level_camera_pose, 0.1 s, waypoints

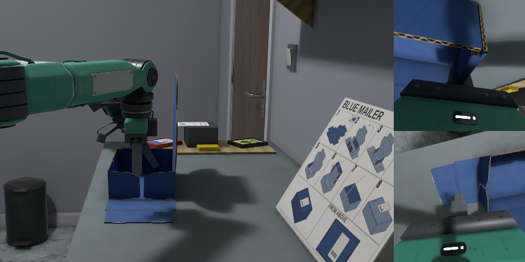R -128 293 1091, 0 100 7, -8 -7 99, 0. L -115 361 1408, 52 85 3, -7 0 100, 9. Base. Camera 1255, 0 19 98, 100 -2 0
R468573523500600507492493599000 L471590602552585503493500600009 B500500500

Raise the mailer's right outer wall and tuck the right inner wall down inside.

R470571513499599511492489599000 L472590602553585501493503600000 B500500499
